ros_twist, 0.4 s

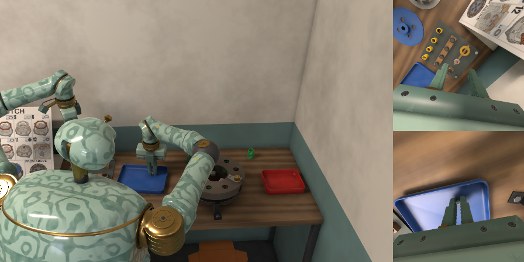R 575 -20 24, -1 1 -100, 21 -98 -1, 10. L 502 269 200, 1 0 -100, 73 68 0, 44. Base. Camera -512 -495 991, 81 22 -55, 27 -96 2

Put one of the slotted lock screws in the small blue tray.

right_twist: {linear: {x: -0.003, y: 0.001, z: -0.006}, angular: {x: 0.00, y: 0.00, z: 0.00}}
right_gripper: {position: 0.007}
left_twist: {linear: {x: 0.000, y: 0.000, z: 0.000}, angular: {x: 0.00, y: 0.00, z: 0.00}}
left_gripper: {position: 0.044}
cmd_vel: {linear: {x: 0.000, y: 0.000}, angular: {z: 0.000}}
